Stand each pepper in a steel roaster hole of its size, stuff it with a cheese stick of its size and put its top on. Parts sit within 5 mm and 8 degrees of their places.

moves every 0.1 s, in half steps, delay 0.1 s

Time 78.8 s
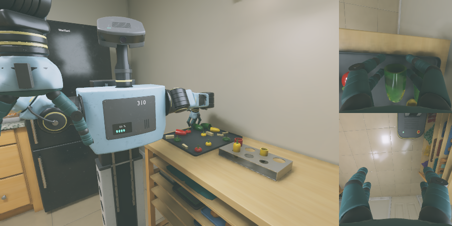C513 R447525319500600500585500553112t519434631i519566631m481566631r481434631e378482348 L549605594497595531577482561041t519529631i519472631m481469631r481531631e552539501

L498474499m500506499r500494499
L499454497
L500438494
L508426482502502501500m500507499r500493499
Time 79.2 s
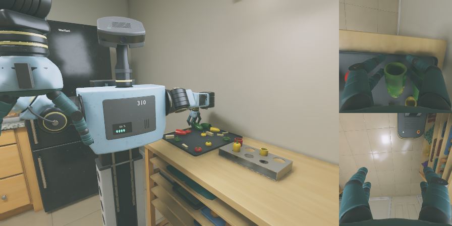C513 R447525319500600500585500553112t519434631i519566631m481566631r481434631e378482348 L549601593497595531577482561041t519529631i519472631m481469632r481531632e553538501

L518424462504502501500
L534430433509506503500
L545440406515508505500m500508498r500492498
L555452386522510510500
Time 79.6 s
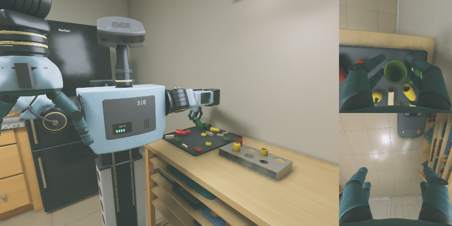C513 R447525319500600500585500553112t519434631i519566631m481566631r481434631e378482348 L552589589498594533578481560041t519529631i519472631m481469632r481531632e561532494

L558462376528512512500e573426339
L559468372533514516500r500492498
L559472372533514516500m500509498r500491498
L559474372534514518500
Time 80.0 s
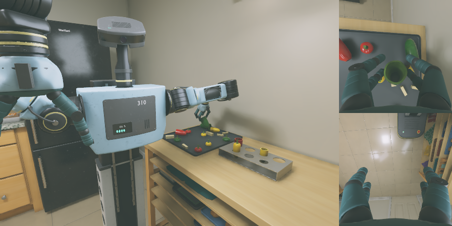C513 R447525319500600500585500553112t519434631i519566631m481566631r481434631e377482348 L562581569496587548583476551041t519529631i519472631m481470631r481530631e574519468

L558474374532514517500
L560474375533514520500
L560474377533514520500m500510498r500490498
L560476377533512520500m500510499
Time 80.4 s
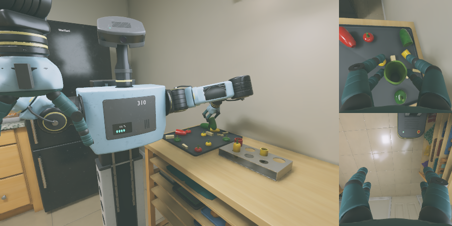C513 R447525319500600500585500553112t519434631i519566631m481566631r481434631e378482348 L572576548492575566589476538041t519529631i519472631m481470631r481530631e575516438

L560478377533512520500
L560478377533510520500
L559480379533510520500
L559480379533508520500m500511498r500489498
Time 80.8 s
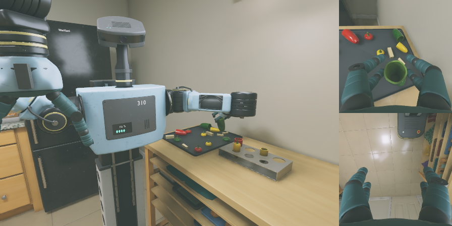C513 R447525318500600500585500553112t519434631i519566631m481566631r481434631e377482349 L583572527490559580594480527041t519529631i519472631m481470631r481530631e566530411

L559480379533508522500
L560480377533506522500
L560480377535506523500
L562482377535504523500m500512498r500488498
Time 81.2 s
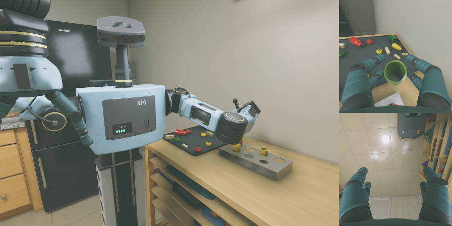C513 R447525318500600500585500553112t519434631i519566631m481566631r481434631e377482349 L593568506488541590597487519041t519529631i519472631m481470631r481530631e551548398

L562484377533504522500
L560494383528504518500
L554508394521502514500
L543528418514502509500m500512497r500487498
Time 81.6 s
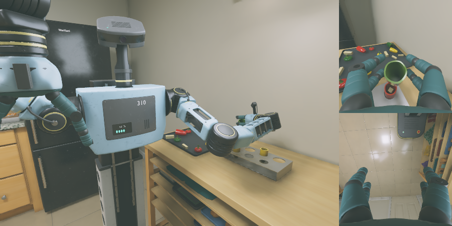C513 R447525318500600500585500553112t519434631i519566631m481566631r481434631e377482349 L603565485486522597599497515041t519529631i519472631m481470631r481530631e544556396

L530542443509500505500m500513497
L517546468
L507540486502500501500
L501526496
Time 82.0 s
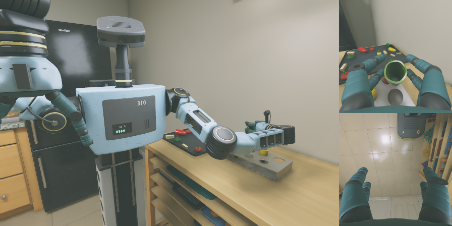C513 R447525318500600500585500553112t519434631i519566631m481566631r481434631e377482349 L609571473486514598599500514041t519529631i519472631m481470631r481530631e544560398

hold
L499504502m500513497r500486497
hold
hold
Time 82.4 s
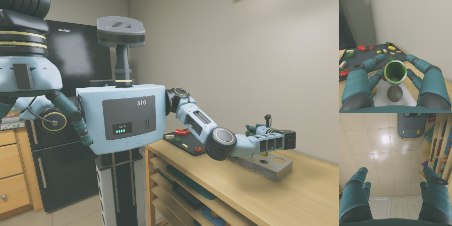C513 R447525318500600500585500553112t519434631i519566631m481566631r481434631e377482349 L610574473486514598599500514041t519529631i519472631m481471631r481530631e544561399

hold
Lr500485497
Lm500514497
L499498504
hold
hold
Lr500484496
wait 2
L497500501496500499500
L497502503490500499500m500515496
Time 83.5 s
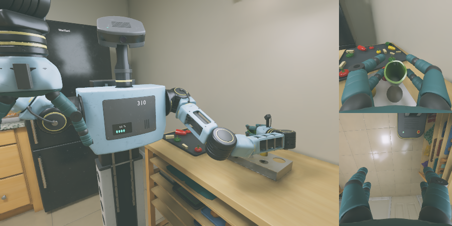C513 R447525318500600500585500553112t519434631i519566631m481566631r481434631e377482349 L610574473486514598599500514041t519529631i519472631m481470631r481530631e544561399

L496502505482500498500
L495502507473500499500r500484496
L497500509465500496500
L497500509459500496500
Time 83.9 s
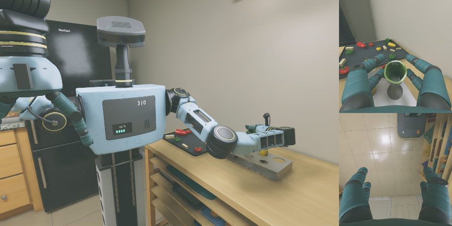C513 R447525318500600500585500553112t519434631i519566631m481566631r481434631e377482349 L610575474486523596599500514041t519529631i519472631m481471631r481530631e545558398

L496502511455500495500
L496502511454500497500
L496502511455500495500r500483496
L497504509459500496500
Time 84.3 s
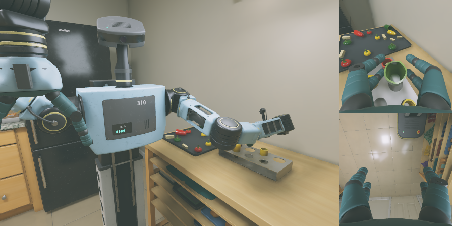C513 R447525318500600500585500553112t519434631i519566631m481566631r481434631e377482349 L609576475487546588599502514041t519529631i519472631m481471631r481530631e547548395

L497510508469502498500
L498516506479502499500m500516496
L498524506488500498500
L497532503r500483495
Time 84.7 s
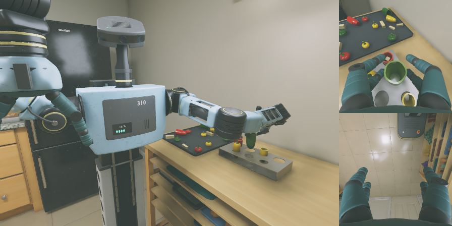C513 R447525319500600500585500553112t519434631i519566631m481566631r481434631e377482349 L609578476488563577599503513041t519529631i519472631m481471631r481529631e550540395

L497538501
L497540501
L499536502
L497534501
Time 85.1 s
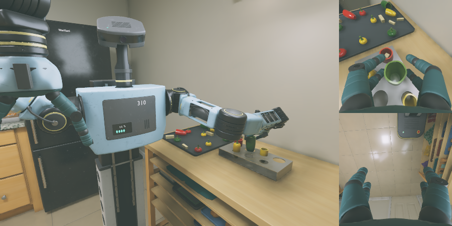C513 R447525318500600500585500553112t519434631i519566631m481566631r481434631e377482349 L609584476488565575599503513041t519529631i519472631m481471631r481529631e550542396

L497528501
L497520501t500506500i500493500m500510497r500489497
L499512502t500509500i500491500m500506498r500493498
Lm500505498r500494498
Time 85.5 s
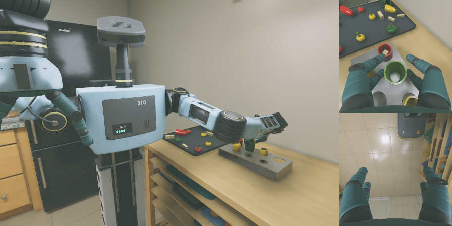C513 R447525319500600500585500553112t519434631i519566631m481566631r481434631e377482349 L609589476488565575599503513043t519530631i519471631m481470631r481529631e550545396

Lt500504500m500504499r500496499
Lm500503499r500497499
Lm500502499r500498499
Lm500501500r500499500
Lm500500501r500501500
